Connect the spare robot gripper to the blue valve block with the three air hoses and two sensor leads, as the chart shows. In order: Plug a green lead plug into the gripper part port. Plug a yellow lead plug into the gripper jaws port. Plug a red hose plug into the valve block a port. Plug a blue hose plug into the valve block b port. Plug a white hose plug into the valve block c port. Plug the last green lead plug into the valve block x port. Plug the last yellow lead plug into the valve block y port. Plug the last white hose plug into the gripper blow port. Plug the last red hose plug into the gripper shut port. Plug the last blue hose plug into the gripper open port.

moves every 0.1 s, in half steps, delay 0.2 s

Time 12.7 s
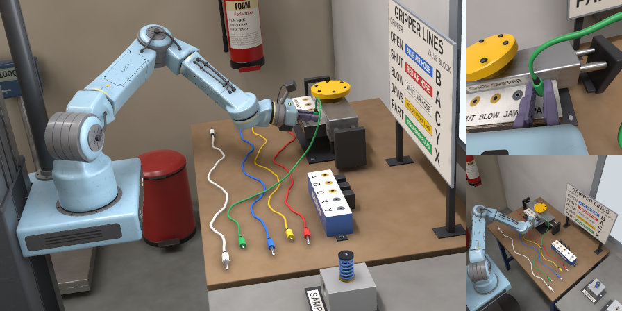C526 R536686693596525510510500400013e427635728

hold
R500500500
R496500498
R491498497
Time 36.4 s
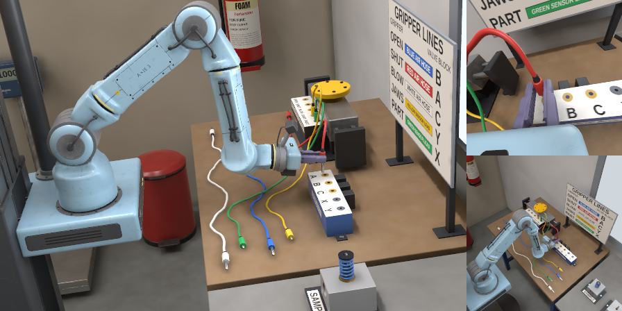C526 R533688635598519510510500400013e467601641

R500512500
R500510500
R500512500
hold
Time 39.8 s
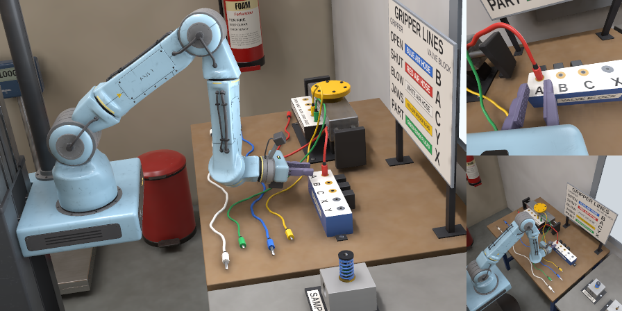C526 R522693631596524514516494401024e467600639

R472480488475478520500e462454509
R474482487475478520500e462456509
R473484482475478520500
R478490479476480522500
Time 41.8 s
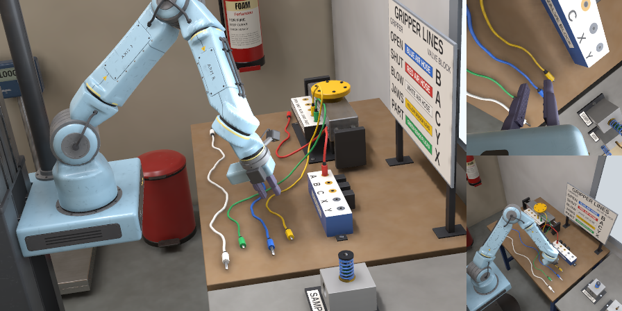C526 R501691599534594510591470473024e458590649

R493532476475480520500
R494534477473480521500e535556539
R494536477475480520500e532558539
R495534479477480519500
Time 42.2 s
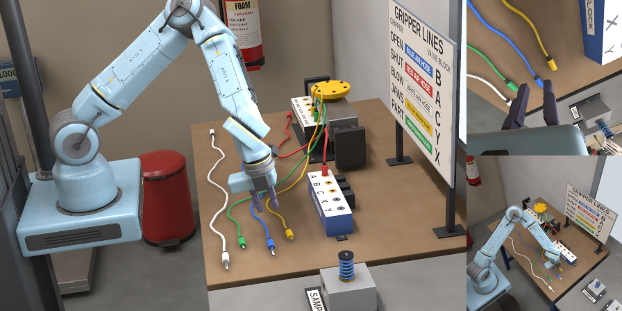C526 R499696593519598496598481493024e464598655

R495528479478482518500
R495520486484486511500
R496514491489490508500
R498508494493496505500
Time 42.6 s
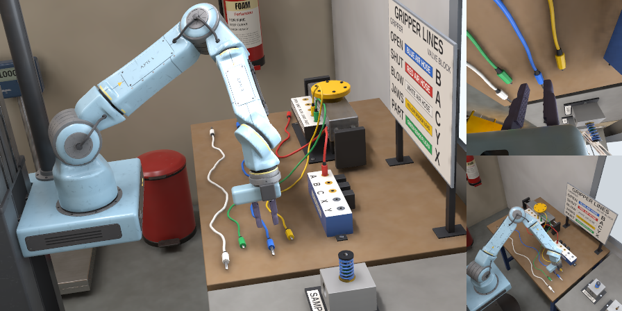C526 R498703588506598480599496510024e470610662

hold
hold
hold
hold
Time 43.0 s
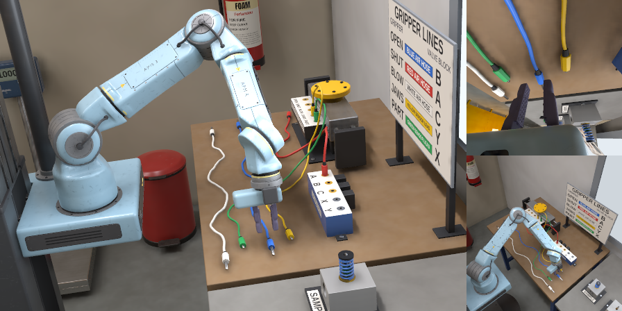C526 R498705587504597474599500515024e471613664

hold
R499504496
R500510493500502500500
R501520487500504500500
R502526486500504500500
R501526487
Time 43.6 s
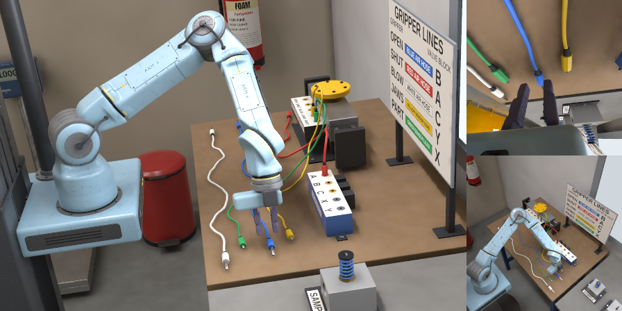C526 R498707585503597474599500513024e472615663

R500522493
R499516496
R500508497
R502502499
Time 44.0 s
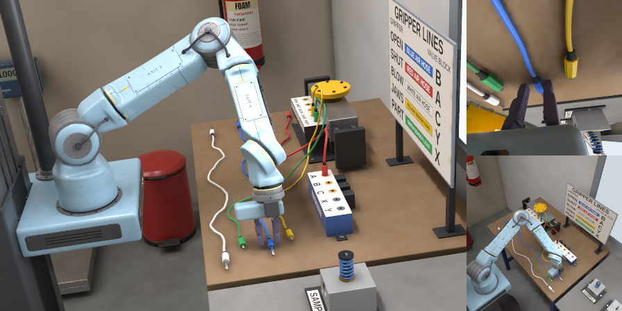C526 R498712583503597474599500512024e475618660

hold
R500500500500500500476
hold
hold
hold
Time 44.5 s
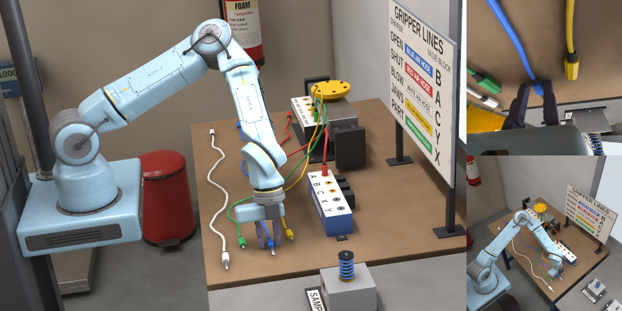C526 R498713583503597474599500512022e475618660

hold
hold
hold
hold
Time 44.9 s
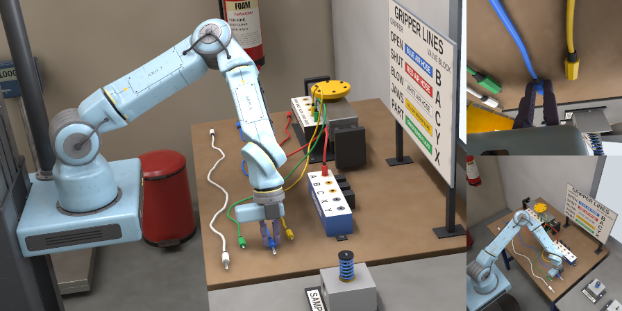C526 R498713583503597474599500512013e475618660

R501498502503504498500
R501492502507506495500
R501484502510508490500
R502478503515514487500
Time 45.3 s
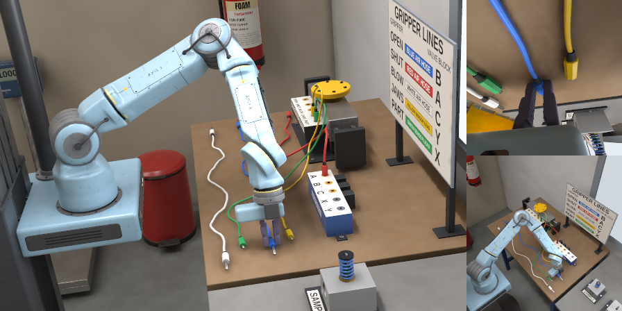C526 R498712583504597476600498510013e474617659

R502472503520518483500
R505468507522520482500
R507468510523520481500
R511472516523520481500e480462468
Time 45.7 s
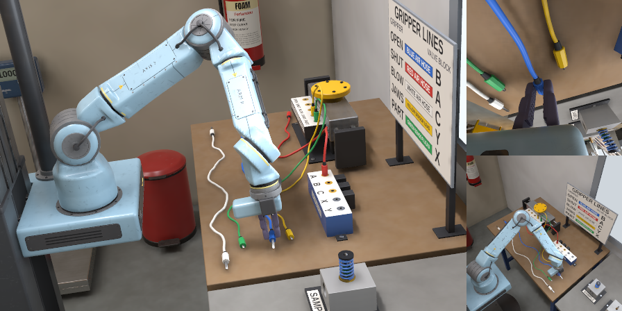C526 R499707584512598487599488498013e472610653

R517478520523520481500e482470474
R520482525523522481500
R521482527525522480500
R522482528525520480500
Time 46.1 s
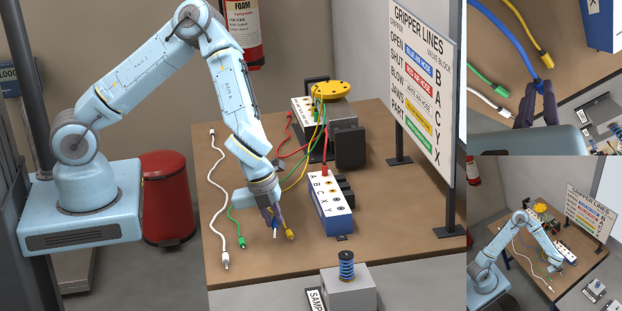C526 R502701589527596503594474477013e466600645

R524480527523520481500
R524480527523522481500
R521482527525522480500
R521482527525520480500
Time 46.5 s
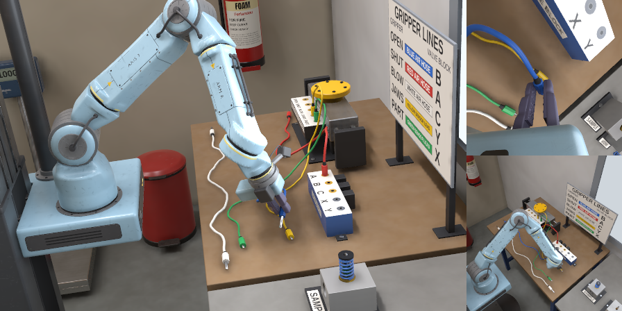C526 R506697594540591513586468460013e463595641

R521480527523520481500
R521480527523520481500
R523480526523522481500
R523480526522522480500
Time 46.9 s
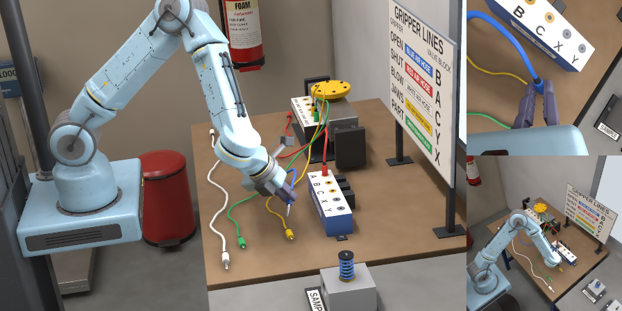C526 R511693600555581522573466440013e459591636

R523480526522520480500
R522480524525520480500
R522480524525520480500
R522480524522520480500
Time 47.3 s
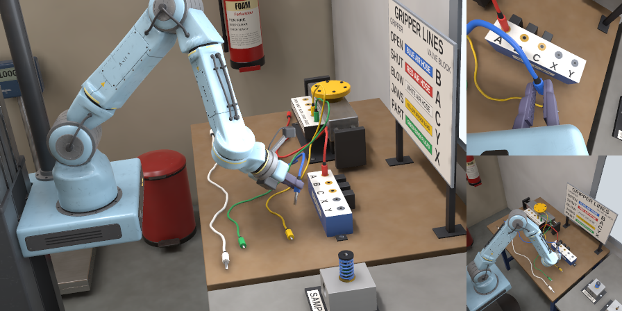C526 R516689606570567525557469424013e457589633

R522484524523522481500
R522488524523522481500
R522494524523522481500
R520498522522520480500
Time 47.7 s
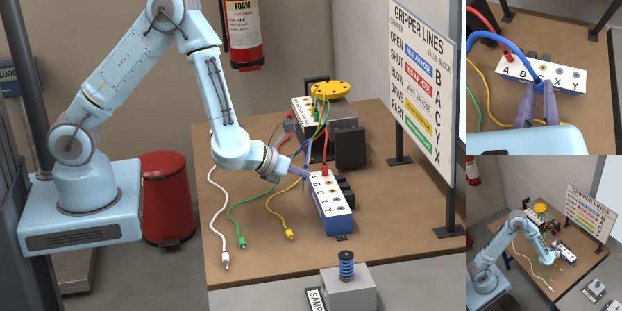C526 R521685612584550523537479410013e456588631

R520502522522520480500
R522504524523520481500
R520506522522520482500
R514504517517516486500
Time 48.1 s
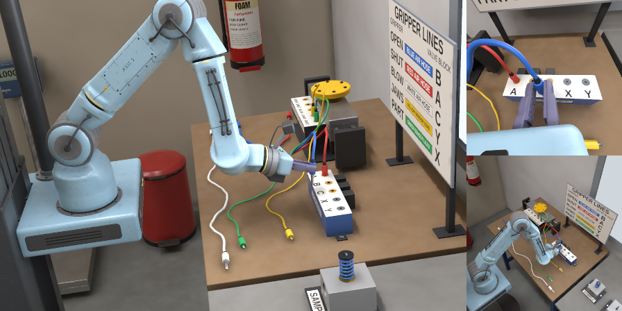C526 R526685617593533516520492402013e460592630

R508504511512510489500
R507502507507506493500
hold
hold
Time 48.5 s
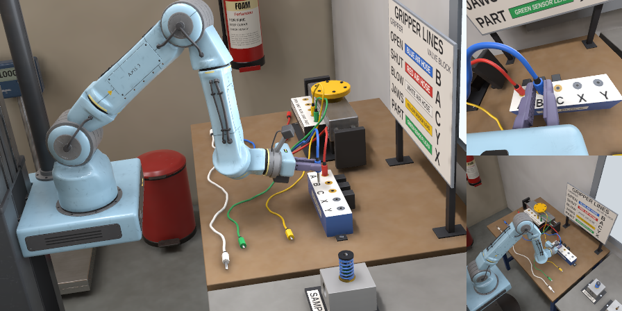C526 R528686620596525511511499401013e462595630

hold
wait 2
R505502507
R511504512
R519506516
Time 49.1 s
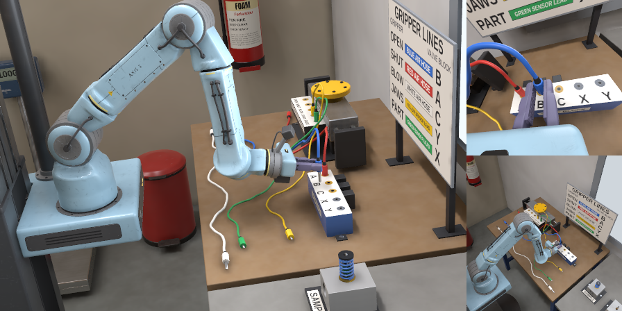C526 R529686620597524510511500401013e463596630

R524508517
R521510512
R512512506
R504514502
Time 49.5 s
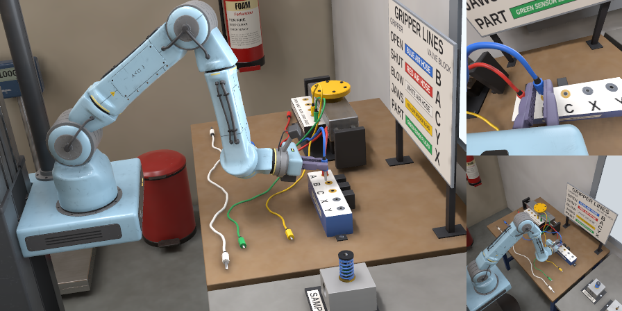C526 R534687624597524510511500401013e465598633

R503514500
R500510500
R500508500
hold
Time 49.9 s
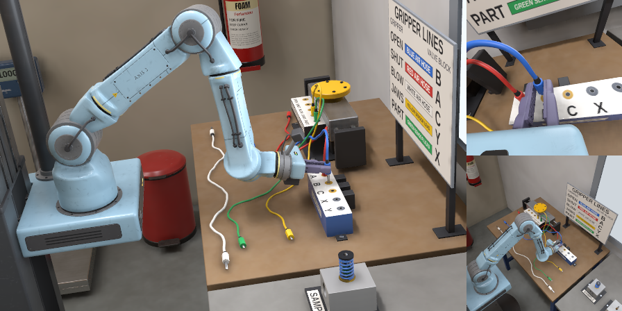C526 R534690624597524510511500401013e467600633

hold
hold
R500506500
R500512500
R500520500
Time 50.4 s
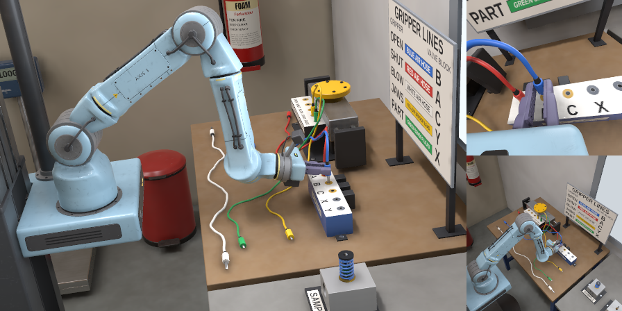C526 R534691624597524510511500401013e467601633

R500530500
R500534500
R500536500
R500534500
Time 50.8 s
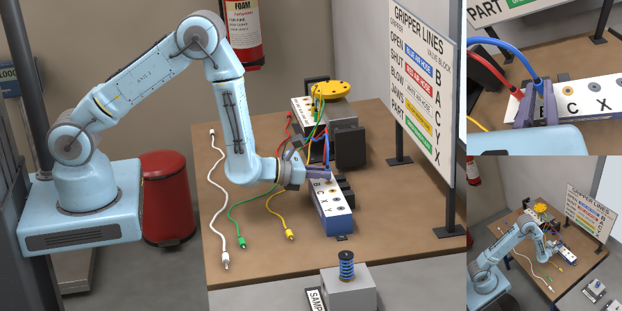C526 R534694624597523511511500401013e469604632

hold
R499516498
R499510498
R499504498
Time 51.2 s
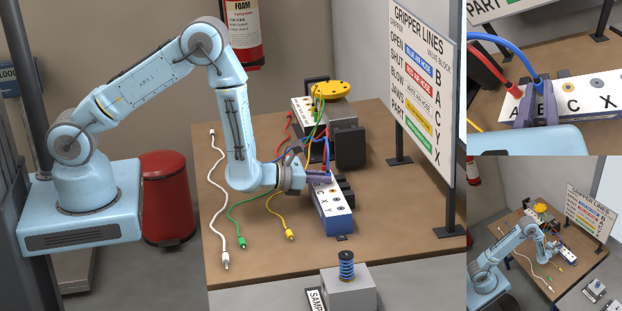C526 R534696624597521511511500401013e471607631

R498500501
hold
hold
R497500500
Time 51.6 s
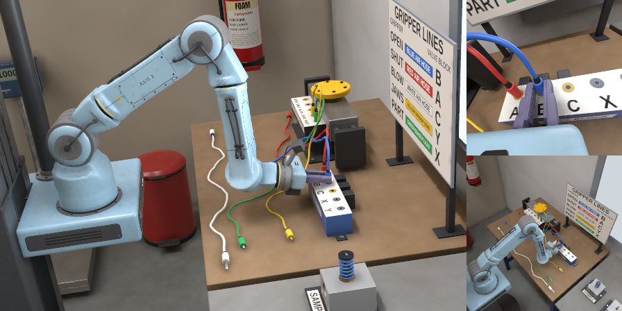C526 R534696624597523510511500401013e470606632

hold
hold
R497500500501500502510
hold
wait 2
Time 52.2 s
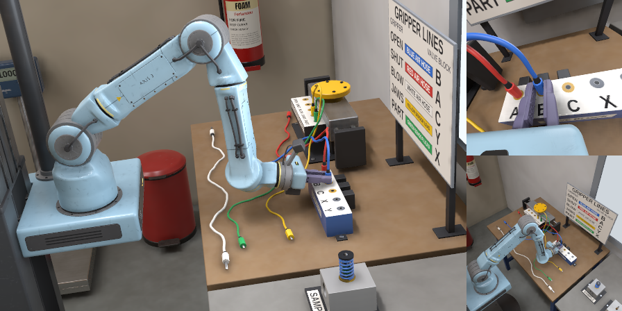C526 R534696624597524510511500401016e470606632

R497498500
R491498497
R478496493498500501500
R466492490497500502500
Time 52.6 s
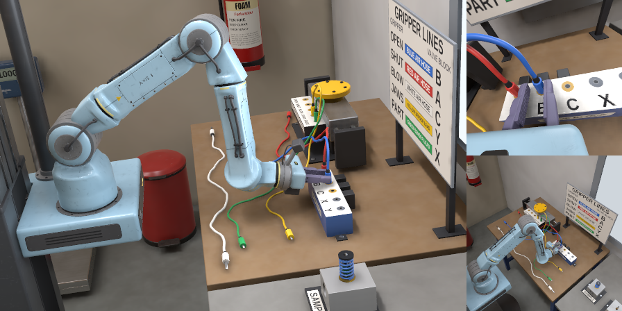C526 R533696624597524510511501401024e470605632

R456484486493496505500
R451480483487492509500
R456480479481490515500
R466482480478488520500
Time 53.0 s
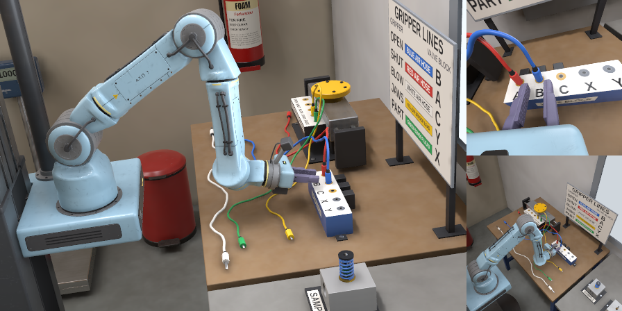C526 R524693621595529512513495401024e466600631

R472484478476486524500
R471490476476486524500
R470496475476486524500
R467502474476486524500
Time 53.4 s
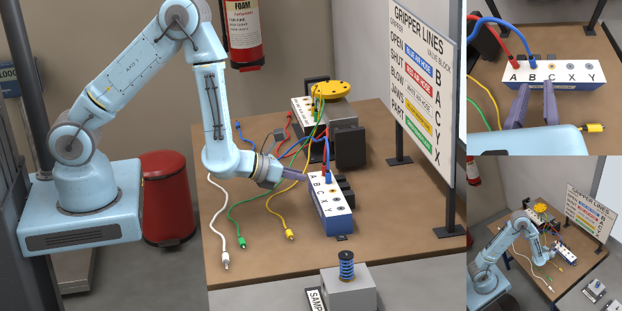C526 R518690617589544514524483404024e461593634

R466504472477484526500e481478504
R466504472478484525500
R467506470478484525500
R466506472477482526500
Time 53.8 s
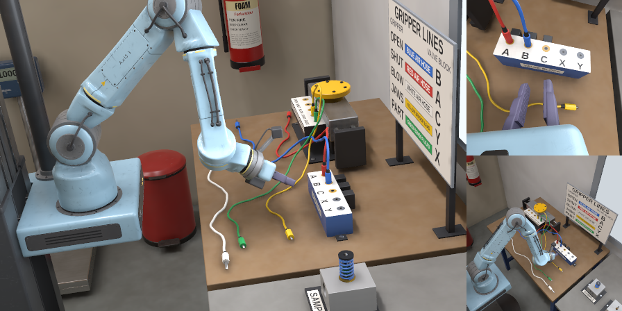C526 R511690610578561514539471412024e456587636

R465504471478482525500
R463506472478480525500
R463506472479480526500
R465504471481480525500
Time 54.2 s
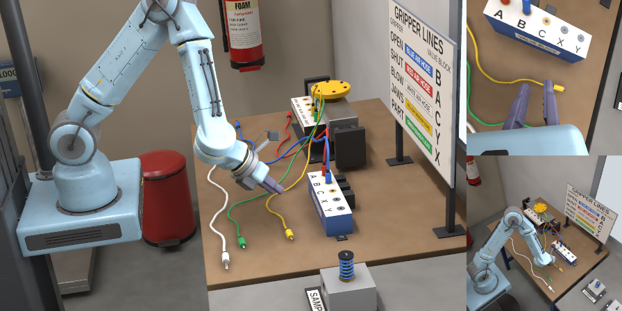C526 R502692603561579511558465426024e453584638

R465504471480480524500
R466504472480480524500
R465504474480478524500
R464504469482476523500
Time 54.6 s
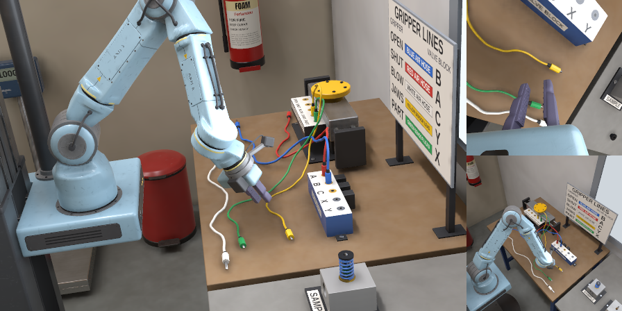C526 R494693597544590506575467442024e452584640

R465506471482476523500
R465506471482476523500
R466508472482476523500
R466514472482474523500
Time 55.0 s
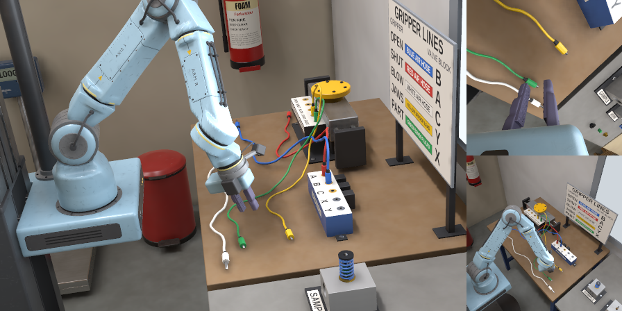C526 R487693591530595500587473459024e453585642

R470520475482474520500
R472524473482474520500
R471528476482474520500
R474528477481474518500
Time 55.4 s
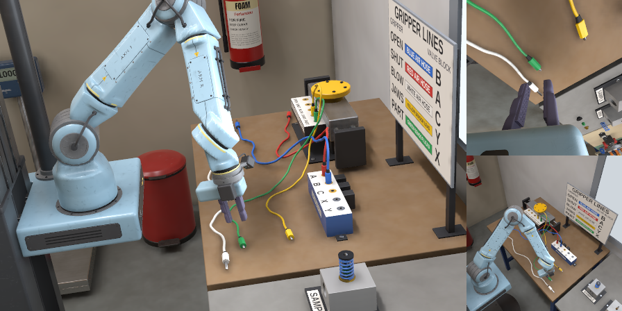C526 R480697585515598491597483481024e457589645

R472528478483476517500e501500473
R476524480484478516500e479474442
R483514483487482509500e480476450
R492510491492488506500e493492476
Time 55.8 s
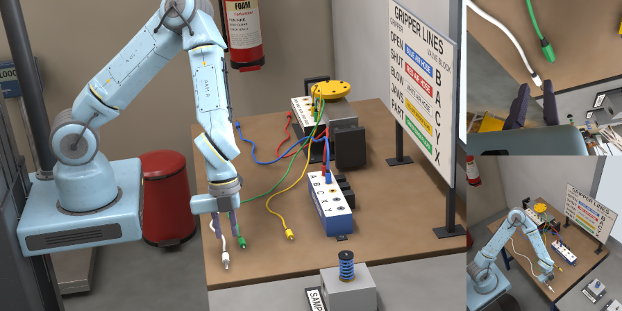C526 R474703580505598480600496501024e461593644

R495506496495494503500e496498488
R499502498498498501500
hold
hold
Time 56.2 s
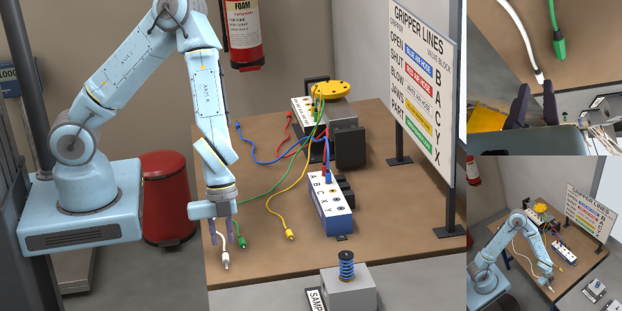C526 R473705577503597474600500509024e458590636

hold
hold
R499502498496500501500e499498498
R499504496490500500500e499498498
R501508494482502498500
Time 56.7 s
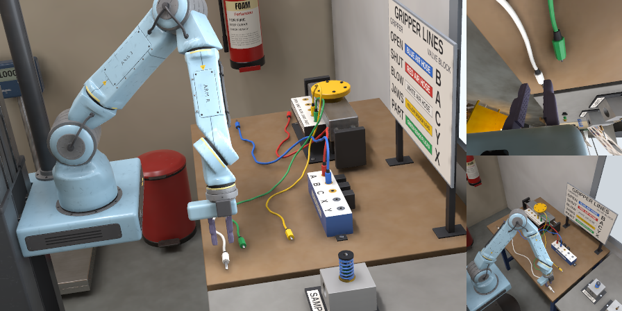C526 R473705577503597474600500510024e458590636

R500512493474502498500
R499516491476500500500
R499520488480500499500
R500522490489502498500
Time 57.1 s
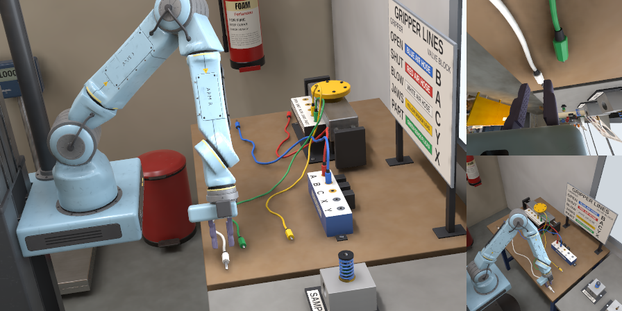C526 R473707576503592460600500509024e459591637

R500522493e511514480
R499516496497500500500e509512489
R502508499e505506497
Re502502499
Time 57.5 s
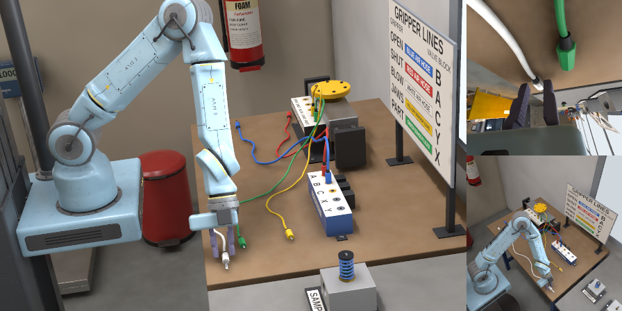C526 R473712574504588453600500508024e461594633

hold
hold
R500500500500500500477
hold
hold
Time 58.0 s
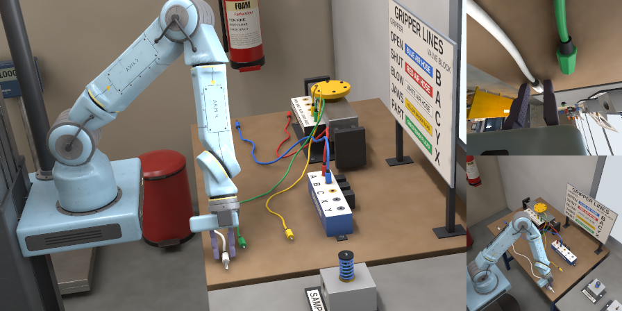C526 R473712574504588453600500508024e462594632

hold
hold
hold
hold
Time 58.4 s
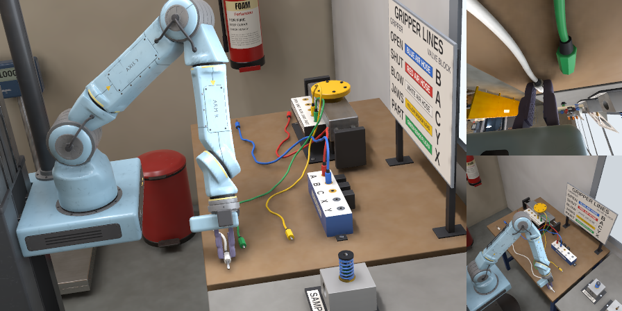C526 R473712574504588453600500508013e462594632

hold
R500496500504500499500
R498488501509502499500
R497476500515504497500
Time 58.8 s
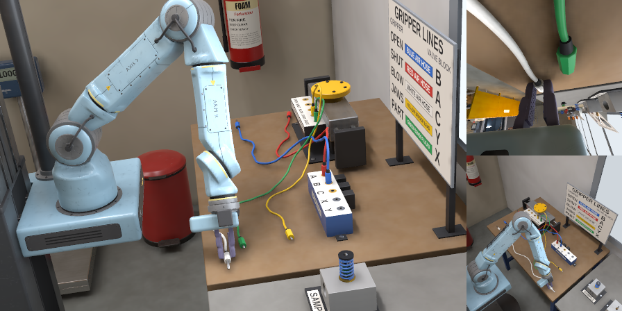C526 R473712574504588453600500508013e462594632

R503468500521506495500
R513462501528508495500e468468486
R528462505533510494500e471474483
R546464510534510493500e484486487
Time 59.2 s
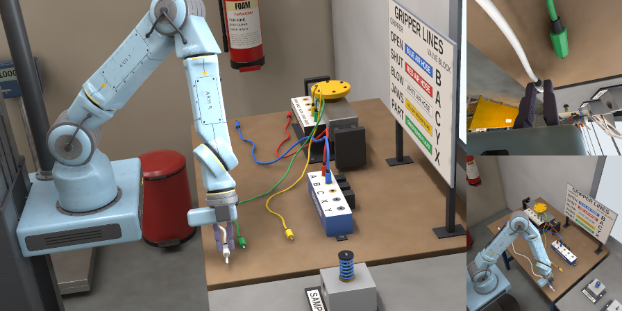C526 R474705574505594468600496504013e456588630

R567470516536510492500
R583476521534510493500
R593480521536510492500
R595482521536508492500
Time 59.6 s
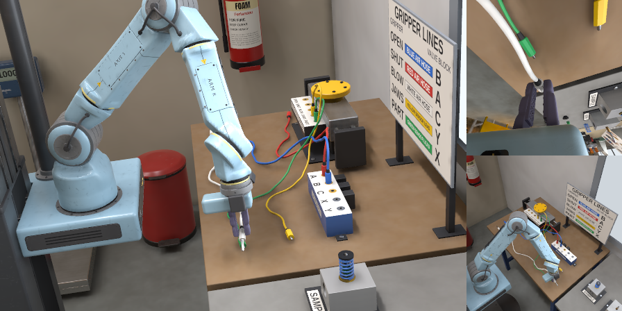C526 R485699577508599489600492495013e454586628

R595480521536510492500
R596480523536510492500
R598480522535510490500
R595480521533510492500
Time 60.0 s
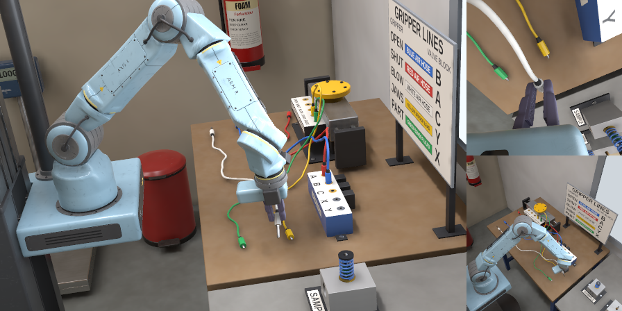C526 R505694582513598515598490485013e457591622

R595478521536510492500
R594478522536510492500
R585478524536510492500
R562478537535510490500
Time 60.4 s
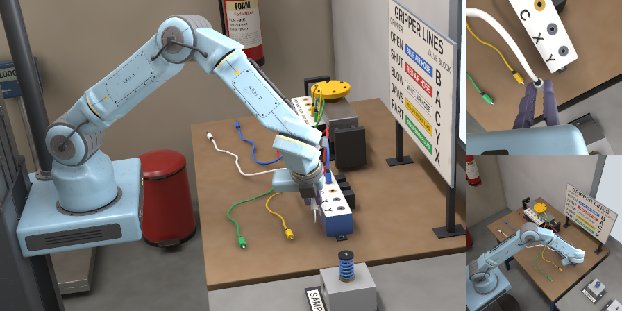C526 R526689587519591538596490476013e462599612

R535480546535510490500
R504480558536512492500
R482486566536512492500
R470494565536510492500
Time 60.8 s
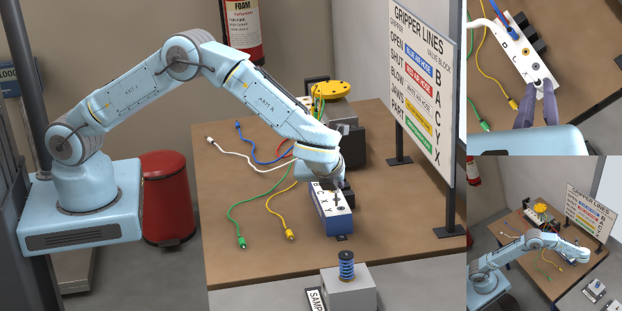C526 R536684595527577558594492466013e464606605

R470502558536510492500
R476510543531508493500
R483512531525506494500
R488514521518506497500
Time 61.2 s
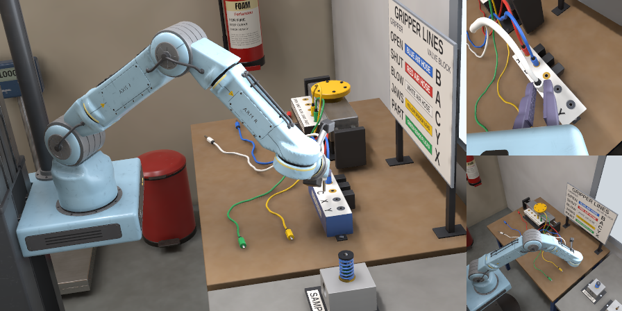C526 R530684608536558573591497458013e459601602

R492508513510504498500
hold
R498502501503500500500
hold
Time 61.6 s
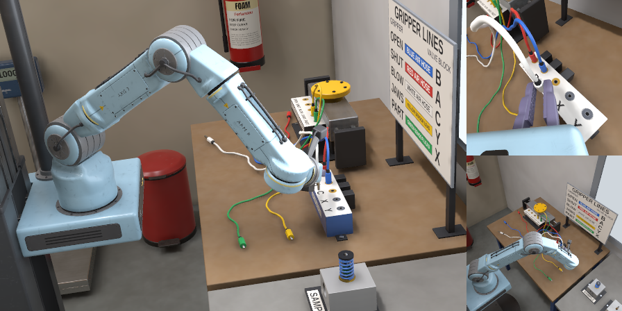C526 R528686612540549578589500454013e458603598

hold
hold
R507502500
R514502500
R525504504
